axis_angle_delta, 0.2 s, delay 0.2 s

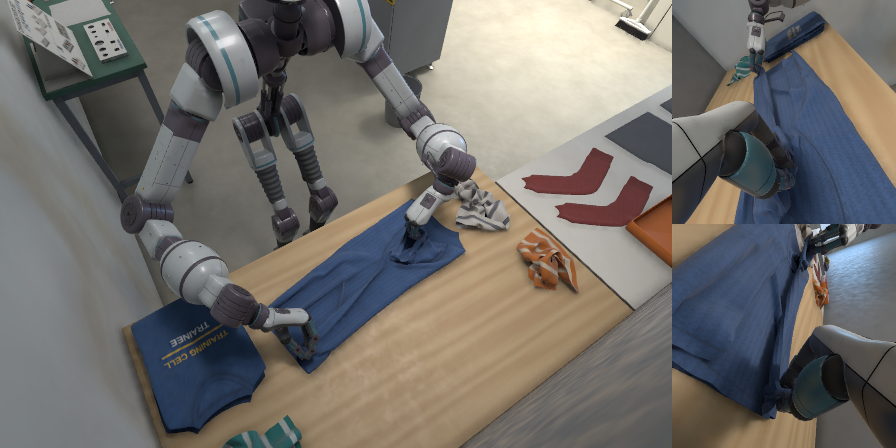R 707 -373 849, 63 -6 -77, 10 100 0, 0, tips 18 50 154, 26 68 156, 5 60 154. L 591 117 876, 0 0 -100, -24 97 0, 0, tips 21 -47 154, 29 -65 155, 5 -61 155. Base. Camera 1043 -495 1971, -46 32 -83, 57 82 0

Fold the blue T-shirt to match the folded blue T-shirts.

right position: -0.6 0.0 -0.9; rotation: -0.05 -0.99 0.09 2.7; gripper: 0.0; thumb: 0.7 3.1 -1.3; index: 0.3 -2.1 -0.9; middle: 0.2 -0.9 -0.5
left position: -1.0 -0.1 -1.5; rotation: 0.00 0.00 1.00 1.0; thumb: 0.4 -3.2 -1.3; index: -0.1 2.3 -1.0; middle: 0.2 1.0 -0.6
base: 0.0 0.0 0.0
